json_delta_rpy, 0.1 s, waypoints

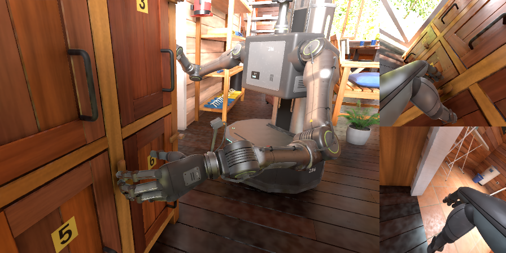R 567 -451 510, 0 0 -100, 100 0 0, 114, tips 18 -13 147, 25 124 148, 5 125 149, -15 125 145, -33 123 122. L 870 437 464, 58 -80 -15, -80 -60 8, 98, tips 18 4 148, 24 -110 151, 5 -115 149, -15 -116 145, -32 -112 128. Camera 939 916 737, -37 -87 -34, -92 39 0

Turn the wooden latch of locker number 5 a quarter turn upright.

{"right": {"position": {"x": 0.1, "y": 0.3, "z": 0.3}, "rotation": {"roll": 0.0, "pitch": -0.1, "yaw": 0.0}}, "left": {"position": {"x": -42.4, "y": 67.3, "z": 0.0}, "rotation": {"roll": -0.6, "pitch": 0.9, "yaw": 0.0}, "grip": 1.00, "thumb": {"thumb_x": 0.0, "thumb_y": 8.9, "thumb_z": -1.0}, "index": {"index_x": 0.6, "index_y": -14.0, "index_z": -2.3}, "middle": {"middle_x": 0.0, "middle_y": -9.7, "middle_z": -0.3}, "ring": {"ring_x": 0.0, "ring_y": -9.2, "ring_z": 0.0}, "little": {"little_x": -1.2, "little_y": -11.5, "little_z": -5.5}}}
